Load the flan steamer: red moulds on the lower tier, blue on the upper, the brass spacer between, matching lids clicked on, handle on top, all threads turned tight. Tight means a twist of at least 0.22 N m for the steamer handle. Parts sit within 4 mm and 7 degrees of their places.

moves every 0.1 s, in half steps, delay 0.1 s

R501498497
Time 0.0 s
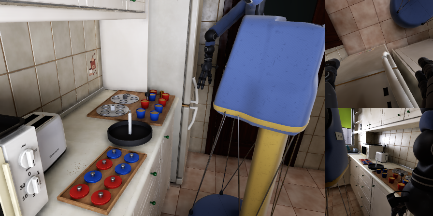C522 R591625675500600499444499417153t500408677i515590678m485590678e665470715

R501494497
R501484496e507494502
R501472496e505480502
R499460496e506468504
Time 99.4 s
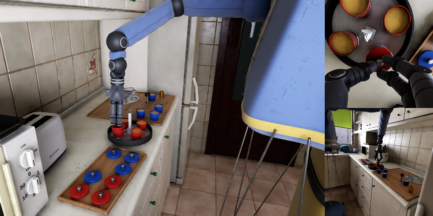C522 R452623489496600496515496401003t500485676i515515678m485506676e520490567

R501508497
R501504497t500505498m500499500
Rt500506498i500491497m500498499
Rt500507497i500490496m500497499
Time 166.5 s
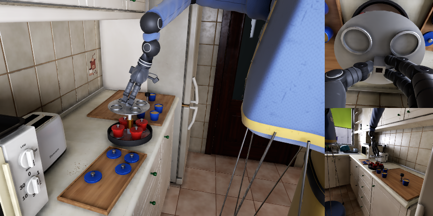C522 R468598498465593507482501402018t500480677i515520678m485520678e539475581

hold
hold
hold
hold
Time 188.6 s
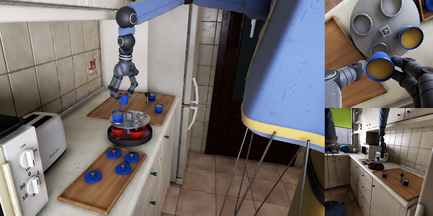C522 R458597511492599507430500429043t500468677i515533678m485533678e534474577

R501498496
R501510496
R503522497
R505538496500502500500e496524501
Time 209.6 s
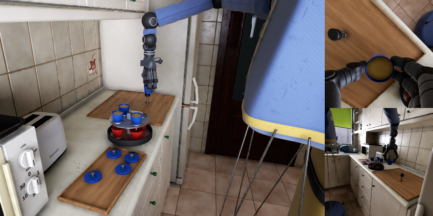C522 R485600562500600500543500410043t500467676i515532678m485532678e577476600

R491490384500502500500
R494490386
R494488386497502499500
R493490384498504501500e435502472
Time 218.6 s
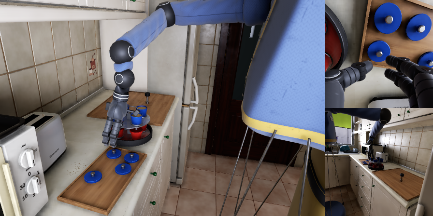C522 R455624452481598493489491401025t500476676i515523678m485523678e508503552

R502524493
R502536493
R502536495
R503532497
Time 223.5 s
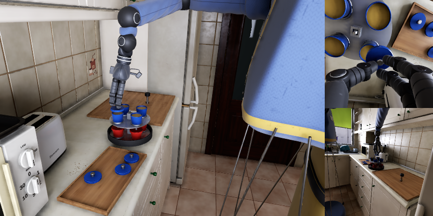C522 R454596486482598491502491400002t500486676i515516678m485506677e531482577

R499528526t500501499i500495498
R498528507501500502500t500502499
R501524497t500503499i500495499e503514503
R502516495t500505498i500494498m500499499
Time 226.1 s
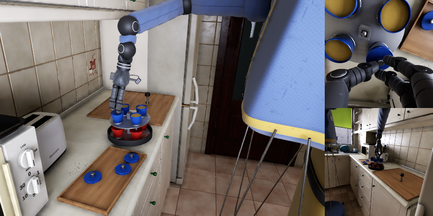C522 R453603490481598491502491400000t500488675i515517678m485502675e533487578

Rt500509496i500487496m500499499
Rt500508497i500488497m500499500
R501498496t500504499i500491498m500502501
Rt500503499i500493498
R501498497500500500500t500502499i500498499m500500499
Rt500500499i500501499m500500499
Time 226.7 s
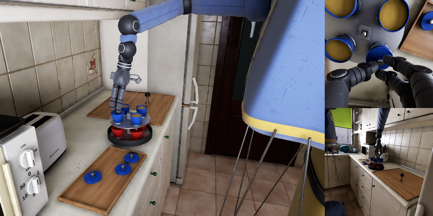C522 R453603490481598491502491400000t500487676i515517679m485503675e533486578

Rt500499499i500502499m500501499
Rt500497499i500503499m500503500
Rt500496500i500504500m500505500
Rt500489501i500509500m500516502
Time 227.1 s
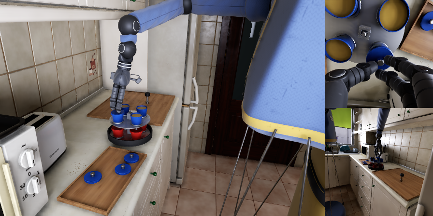C522 R453603490481598491502491400004t500485675i515520678m485504675e533486578

Rt500491501i500506500m500516503
Rt500493501i500501500m500514503
Rt500495501
Rt500496501
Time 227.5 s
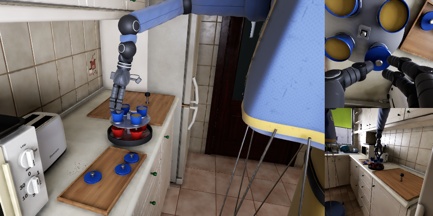C522 R453603489481598491502491400024t500477676i515525678m485521678e533486578

Ri500498500
R501496497t500497501i500498500m500501500
R501486497e503490501
R502470495t500497501i500499500e506480504
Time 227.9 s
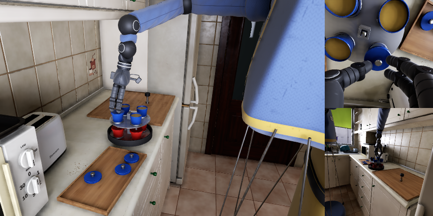C522 R453602490481598491502491400026t500474677i515523678m485522678e533485578

R509452482t500501500e503474501
R514448467500504500500i500501500e493472492
R523478445501514497500
R532516429501524497500
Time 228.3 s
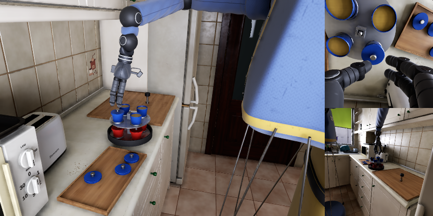C522 R457595482481598492495491401026t500475677i515523678m485523678e531480576

R536546422501528497500t500501500
R536560422501526497500
R538562421501524496500
R539560423501524496500e445544445
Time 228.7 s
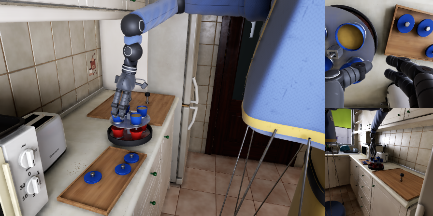C522 R463606468482598496479492403025t500475677i515523678m485523678e519489566

R538560421499524498500
R537560423500522500500
R536558428501520497500
R531548436501520497500
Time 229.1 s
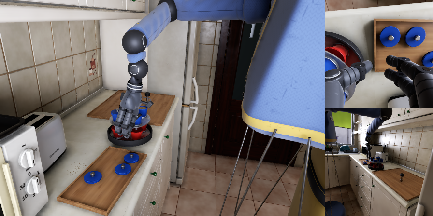C522 R471619453483599499463493407025t500475677i515523678m485523678e508499553

R521534452499514498500
R515522469500508500500
R509510484500504500500
hold
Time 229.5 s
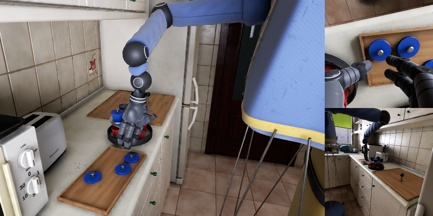C522 R474624446484599500456493411025t500475677i515523678m485523678e503505546

hold
hold
R501510496
R502522493e500512500
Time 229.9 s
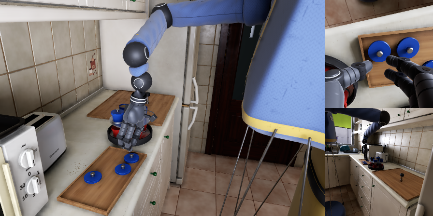C522 R474626446484599500456493411025t500475677i515523678m485523678e503505546

R502536493
R502538495
R502532495
R501520497
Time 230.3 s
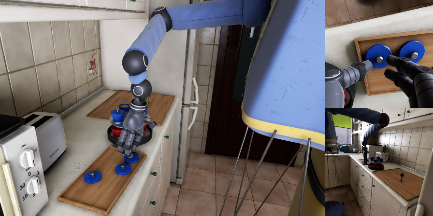C522 R474633446484599500456493411025t500475677i515523678m485523678e503510545

R501510497
hold
hold
Rt500504500i500495500m500496500
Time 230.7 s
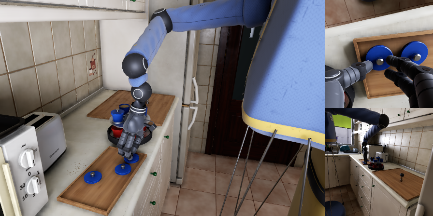C522 R474634446484599500456493411025t500476676i515523678m485523678e503511545

hold
Rt500504500i500495500m500496500
Rt500504500i500495500m500496500
Rt500505500i500499500m500496500
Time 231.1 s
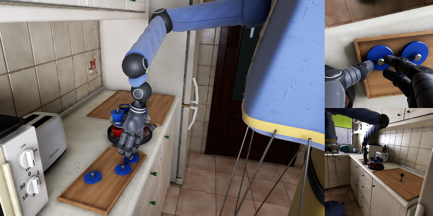C522 R474634446484599501456494411019t500478677i515519678m485518678e503511544

Rm500496500
Rt500505500m500496500
Rt500505500m500496500
Rt500501499i500497499m500499499
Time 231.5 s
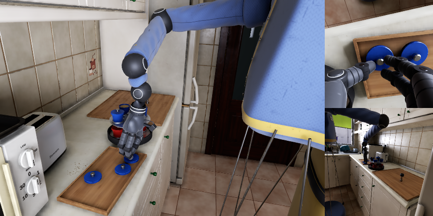C522 R474634446484599500456493411010t500484677i515519678m485513678e503511545

Rt500505497i500493497m500497498
Rt500510495i500489496m500494497
Rt500511495i500490496m500493497
Ri500491497
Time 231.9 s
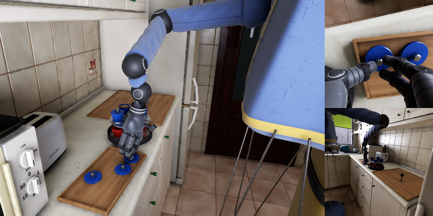C522 R474634446484599500456493411004t500487674i515516677m485509675e503511545

Rt500508497i500490497
Rm500498500
hold
Rt500508497
R501490497
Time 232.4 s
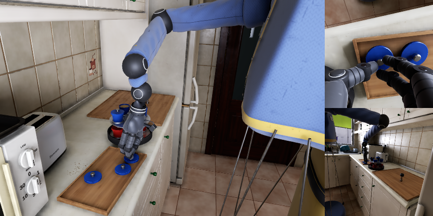C522 R474634446484599500456493411001t500487675i515517677m485505674e503511545

R501472497500500500500
R501444497t500508497i500488497m500499500
R501416497t500506498i500489497m500500501e500442513
R498396501t500505498i500490497m500502501e500422513
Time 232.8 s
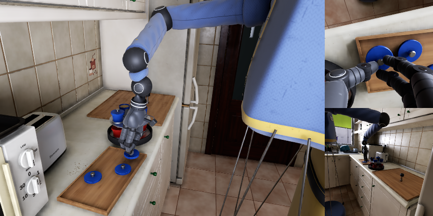C522 R474624446484599500456492411001t500487675i515517678m485505675e503504546

R494388508t500507497i500489496m500501500e507418519
R488392526499502498500t500508496m500499499e520422533
R478404552499506498500t500509496i500488495
R468430577499508498500i500487495m500498499e546424554
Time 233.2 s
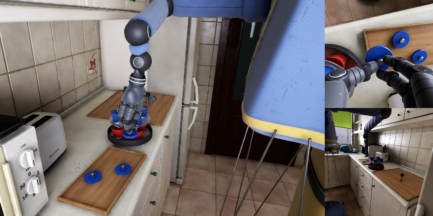C522 R472602452484599500454492411001t500487675i515517678m485505674e507488552

R461454594502510499500e551424554
R456472603502512499500t500507497i500489496m500500501e557448558
R458484604500512500500t500503499i500492497m500504502e562482563
R457480606500512500500t500502500i500493498m500505502e561490559
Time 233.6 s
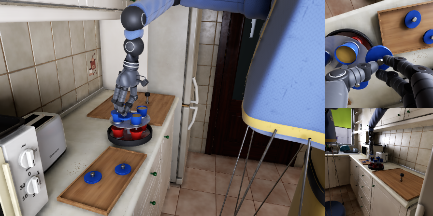C522 R463595473485599501447493415001t500487675i515516678m485505675e518476564

R459484608502512499500e557494554
R460486603502512499500e553494547
R460490597501514502500t500504498e545498537
R468498577501512502500
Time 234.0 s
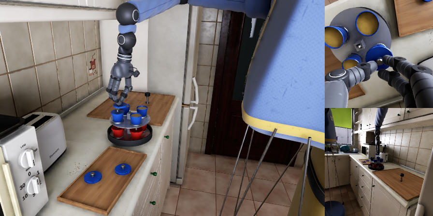C522 R453593497485599502439493421004t500486676i515516678m485509676e529474574

R481510547t500505498m500499500
R492512520503502501500t500506498i500493498
R498506505t500504499i500494498
hold
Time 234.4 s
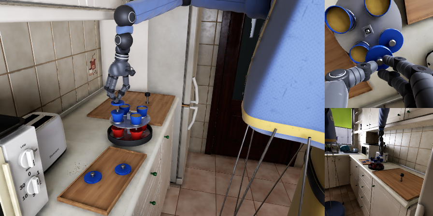C522 R451595502485599503438493422004t500486676i515516678m485508676e531476576

hold
Ri500493497
hold
hold
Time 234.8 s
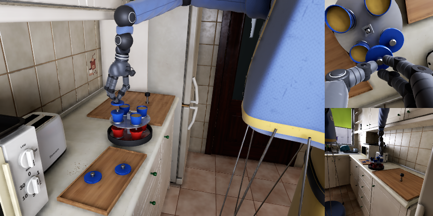C522 R451595502485599503438493422004t500486676i515516678m485508676e531476576

R500496494
hold
hold
hold
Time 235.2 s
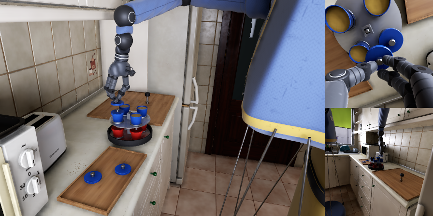C522 R451595502485599503438493422004t500486676i515516678m485508676e531476576

R513498512
R523500528
R533506546500502500500
R535514551
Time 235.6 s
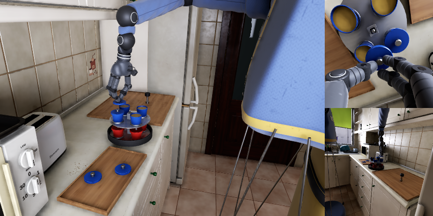C522 R455596507485599503437493422004t500486676i515516678m485508676e537477580

R525524536e531516523
R511532513e509518507
R501530497
R500522494
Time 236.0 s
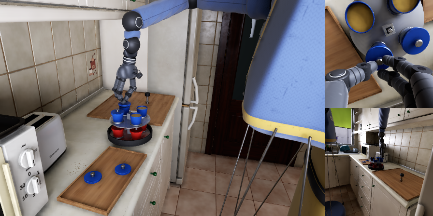C522 R458602512485599503437493423004t500486676i515516678m485508676e540480583

R501510496
Rt500506498i500493498
Rt500507497i500492498m500498500
Rt500508496i500491497m500497499
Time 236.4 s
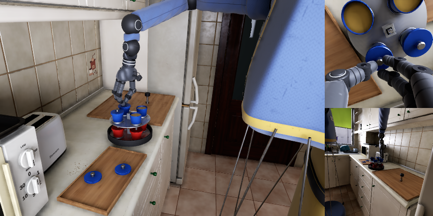C522 R458603512485599503437493423003t500487676i515516678m485507676e540481583

Rt500510496i500489497m500496499
R503508497t500511496i500488496m500496498
R503514497t500511496i500487496
R503522497
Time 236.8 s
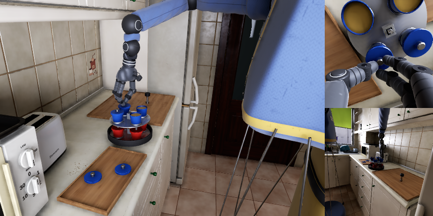C522 R458603512484599503437492423000t500488675i515516678m485504675e540481583

R503528497
R506530498
R505534496
R505536496
